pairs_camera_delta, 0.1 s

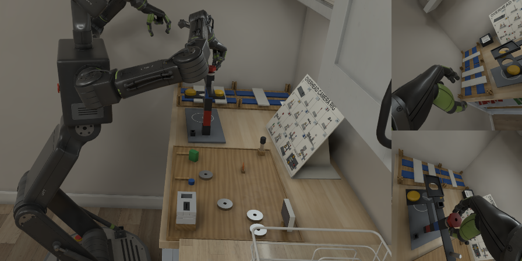R 62 -251 1526, -4 90 43, 65 -30 70, 34, tips 15 22 124, 24 71 126, 6 71 125, -10 40 59, -21 40 54. L -169 -459 1776, 11 85 52, -93 27 -26, 60, tips 15 -10 124, 24 -84 126, 6 -85 126, -10 -40 66, -21 -39 59. Base. Camera 1667, 5 -89 -46

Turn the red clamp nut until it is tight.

R: position x=+0 y=-2 z=+1 rotation rx=-0.8 ry=+24.6 rz=+11.2 grip=-15 thumb thumb_x=+2 thumb_y=+16 thumb_z=-3 index index_x=-2 index_y=-10 index_z=-2 middle middle_x=+0 middle_y=-9 middle_z=-3 ring ring_x=+0 ring_y=+1 ring_z=-2 little little_x=+0 little_y=+0 little_z=-2 | L: position x=+0 y=+0 z=+1 rotation rx=-0.1 ry=+0.0 rz=+0.0 grip=-1 thumb thumb_x=+0 thumb_y=+0 thumb_z=+0 index index_x=+0 index_y=+0 index_z=+0 middle middle_x=+0 middle_y=-1 middle_z=+0 ring ring_x=+0 ring_y=+0 ring_z=+0 little little_x=+0 little_y=+0 little_z=-1 | base forward=+0 left=+0 turn_left=+0.0
